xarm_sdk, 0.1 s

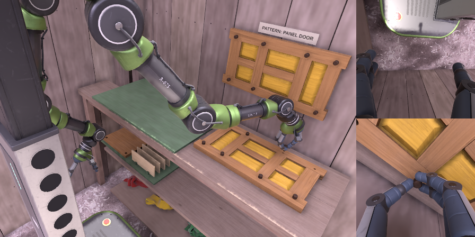R 692 -522 916, 18 -1 -98, -70 71 -13, 4, tips 0 -11 144, 12 8 145, -12 12 146. L 109 220 619, -17 0 -98, -98 0 17, 126, tips 0 75 145, 12 -74 147, -12 -74 147. Base. Camera -258 -734 1574, 63 56 -54, 68 -73 5
right.set_servo_cartesian([691.7, -522.3, 915.7, -172.5, 6.9, -134.5])
right.set_gripper_position(24)
right.move_thumb(0.0, -11.1, 144.1)
right.move_index(11.5, 7.6, 145.2)
right.move_middle(-11.5, 11.6, 145.9)
left.set_servo_cartesian([109.5, 220.1, 618.8, 170.0, 0.1, -90.0])
left.set_gripper_position(850)
left.move_thumb(0.0, 75.2, 145.4)
left.move_index(11.5, -74.1, 146.5)
left.move_middle(-11.5, -74.1, 146.5)
base.move(0.0, 0.0, 0.0)

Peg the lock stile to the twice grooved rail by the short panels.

right.set_servo_cartesian([689.2, -522.1, 910.4, -175.0, 5.9, -134.8])
right.set_gripper_position(0)
right.move_thumb(0.0, -3.7, 141.0)
right.move_index(11.5, 4.0, 143.6)
right.move_middle(-11.5, -0.5, 140.0)
left.set_servo_cartesian([109.6, 220.0, 618.8, 170.0, 0.1, -90.0])
